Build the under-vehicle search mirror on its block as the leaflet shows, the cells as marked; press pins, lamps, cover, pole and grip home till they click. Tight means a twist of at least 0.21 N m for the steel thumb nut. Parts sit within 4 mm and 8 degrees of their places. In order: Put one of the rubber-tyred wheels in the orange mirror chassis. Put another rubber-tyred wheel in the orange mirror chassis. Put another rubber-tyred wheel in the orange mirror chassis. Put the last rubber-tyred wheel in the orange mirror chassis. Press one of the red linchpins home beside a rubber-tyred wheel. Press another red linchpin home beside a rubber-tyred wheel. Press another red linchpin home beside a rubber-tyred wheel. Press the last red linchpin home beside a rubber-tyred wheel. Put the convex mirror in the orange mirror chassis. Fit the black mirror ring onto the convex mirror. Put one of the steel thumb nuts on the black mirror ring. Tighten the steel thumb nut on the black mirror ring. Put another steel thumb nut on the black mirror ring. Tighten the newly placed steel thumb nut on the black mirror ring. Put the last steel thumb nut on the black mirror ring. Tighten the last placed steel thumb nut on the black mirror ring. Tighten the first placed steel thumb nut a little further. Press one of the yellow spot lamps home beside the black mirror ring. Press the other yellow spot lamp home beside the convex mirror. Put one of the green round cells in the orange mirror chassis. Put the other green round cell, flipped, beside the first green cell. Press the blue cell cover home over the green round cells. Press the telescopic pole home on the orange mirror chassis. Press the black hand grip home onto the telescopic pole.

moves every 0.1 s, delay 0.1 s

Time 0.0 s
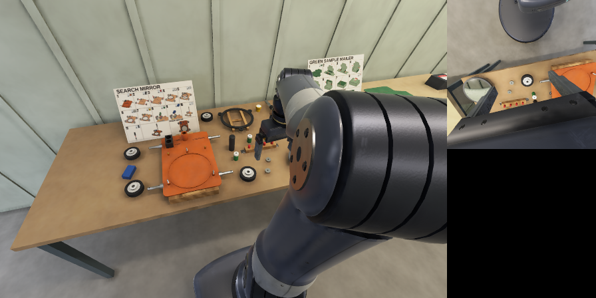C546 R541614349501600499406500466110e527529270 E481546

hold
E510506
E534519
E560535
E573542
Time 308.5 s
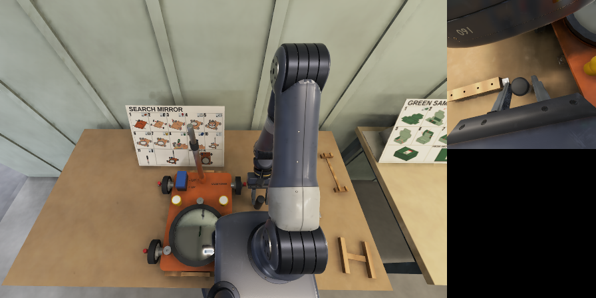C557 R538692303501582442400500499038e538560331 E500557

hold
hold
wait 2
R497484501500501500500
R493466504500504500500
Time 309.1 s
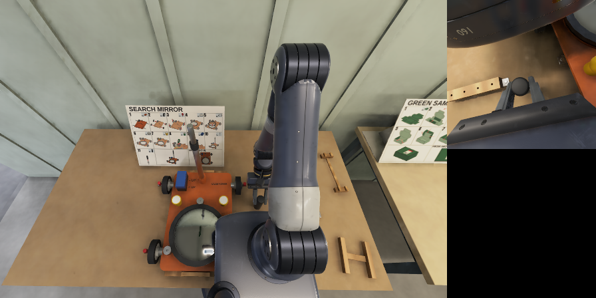C557 R538692303501582442400500499031e538560331 E500557

R486452508500508500500
R480445511499512501500
R476441514500514501500
R475441515500515500500
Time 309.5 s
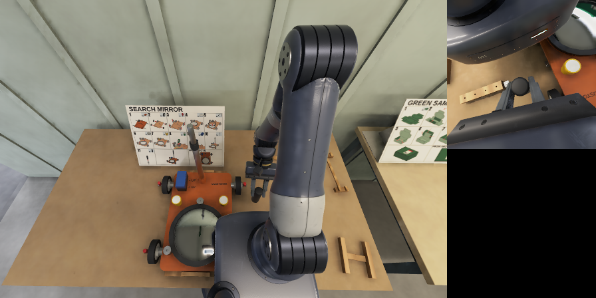C557 R532673307495582443401500510031e537544315 E500557

R474441516499515500500
R473441516499516501500
R473442516499516501500
R473442517499516501500
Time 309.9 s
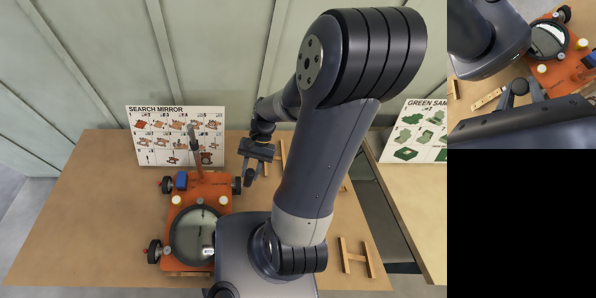C557 R521647314482582446405501532031e536532294 E500557

R473442518499516500500
R472443518499517500500
R472443518500517501500
R472442518500517501500
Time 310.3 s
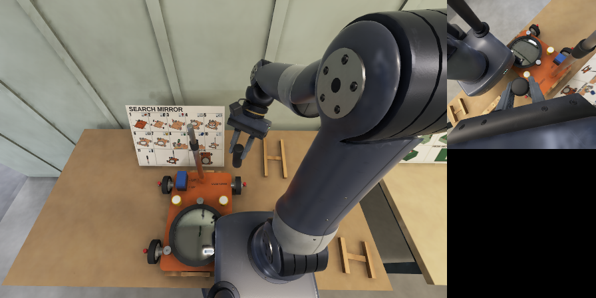C557 R509622322470582452416501554031e536527280 E500557

R471442519500518501500
R471444520499518501500
R472448519499517501500
R474455518500515500500
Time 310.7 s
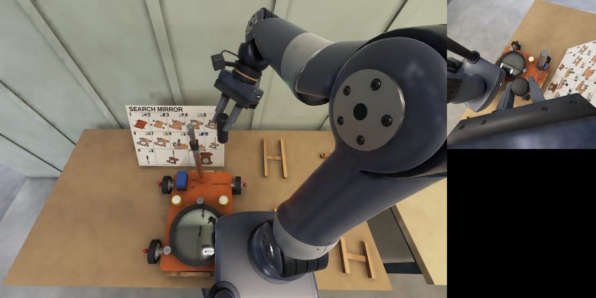C557 R497597330458582461433501574031e537526273 E500557

R479468515500513500500
R484480511500510501500
R491491506500506501500
hold
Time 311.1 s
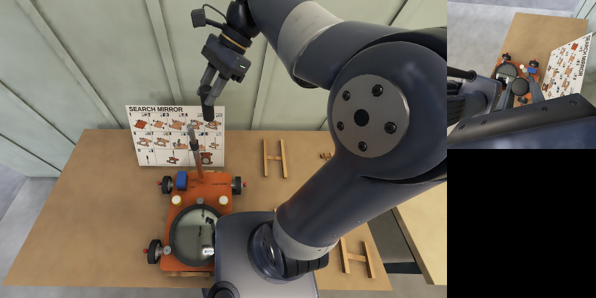C557 R487583336452582470448501586031e536526272 E500557

hold
hold
R492502496
R484503491
R480504489
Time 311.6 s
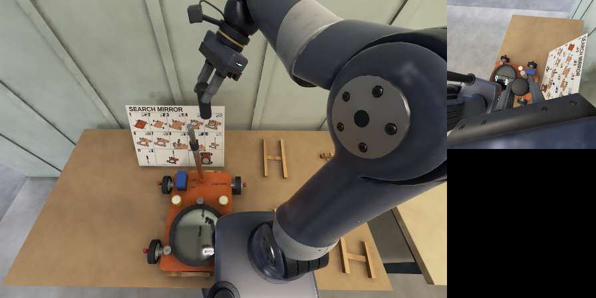C557 R485582336451582471450501587031e536526272 E500557

R481504490
R483503491
R486503492
R492507495
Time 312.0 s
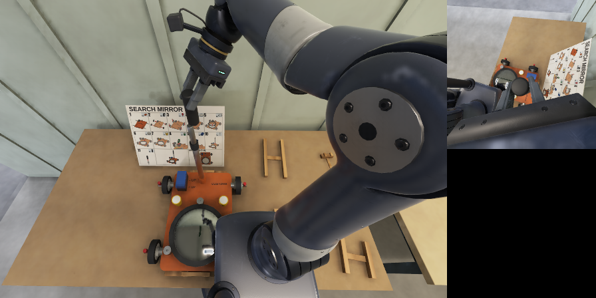C557 R477584332451582471450501587031e535526270 E500557

R498510498
R501507500
hold
hold
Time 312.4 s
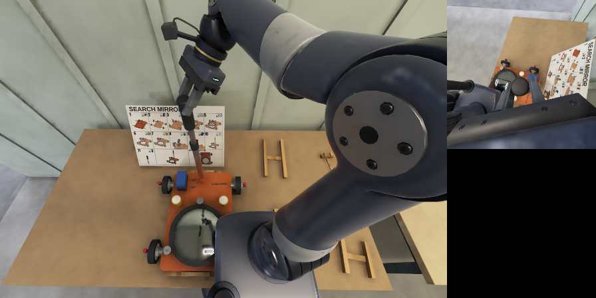C557 R475587330451582471450501587031e535526270 E500557

hold
R500509500
R500518500
R500521500
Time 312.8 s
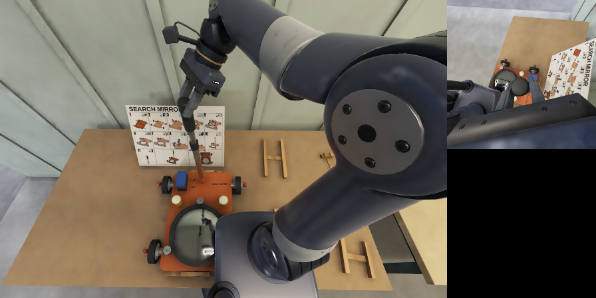C557 R475589330451582471450501587031e535526270 E500557

R500521501
R500520501
R500518500
R500514500
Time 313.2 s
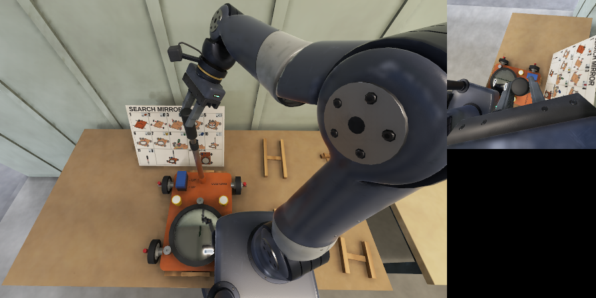C557 R475598330451582470450501586031e534526272 E500557

R500510500
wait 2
R500502501
R499501501
R499500501
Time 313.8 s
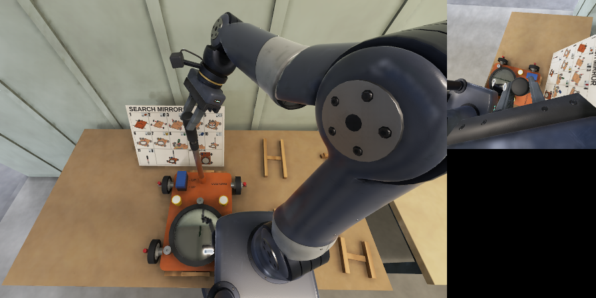C557 R475600330451582471450501586031e534526273 E500557

hold
hold
R500500500
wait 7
R500500500500500500515
hold
hold
hold
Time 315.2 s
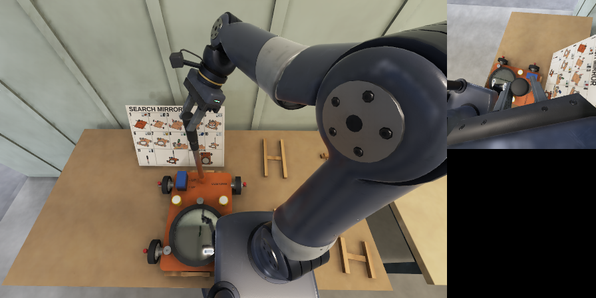C557 R475600330451582471450501586042e534526272 E500557

hold
hold
R509488504
R517475506500500500514
R524474492
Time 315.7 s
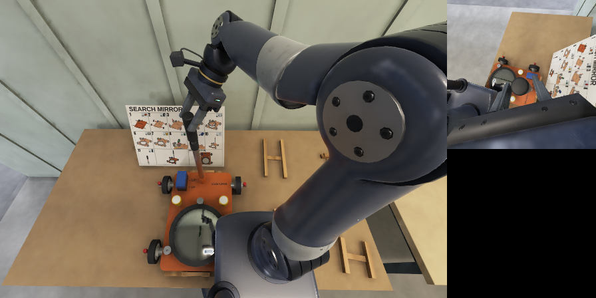C557 R476598331451582471450501586046e534526272 E500557

R527479474500500500521
R528484463
R525490462500500500511
R519494468
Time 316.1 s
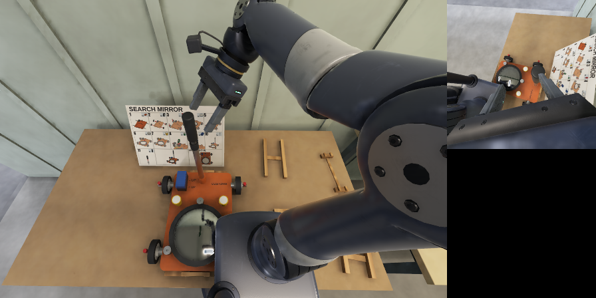C557 R487589322451582471450500587073e539525259 E500557

R513496477
R507498488
hold
hold
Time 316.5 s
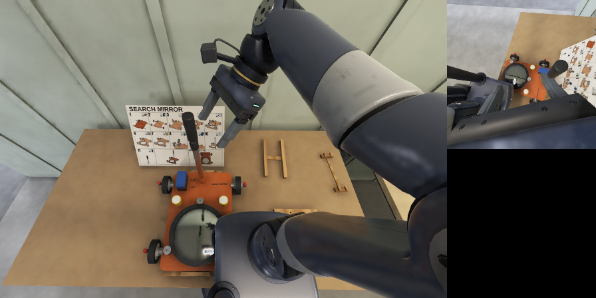C557 R493586312451582471450500587080e542526248 E500557

hold
hold
hold
hold
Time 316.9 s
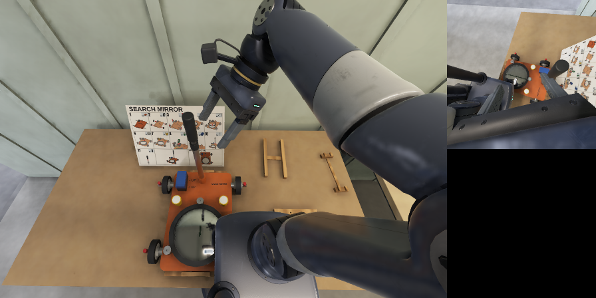C557 R493586312451582471450501587080e542526248 E500557

hold
hold
hold
hold
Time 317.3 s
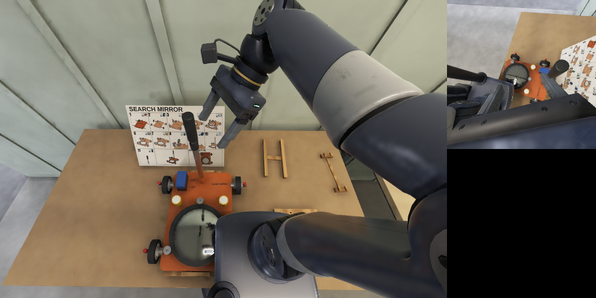C557 R493586312451582471450501587080e542526248 E500557

hold
hold
hold
hold
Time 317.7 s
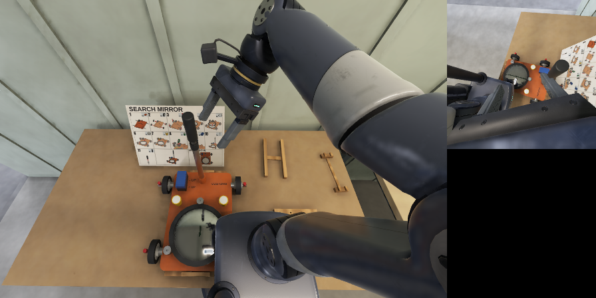C557 R493586312451582471450501587080e542526248 E500557

done
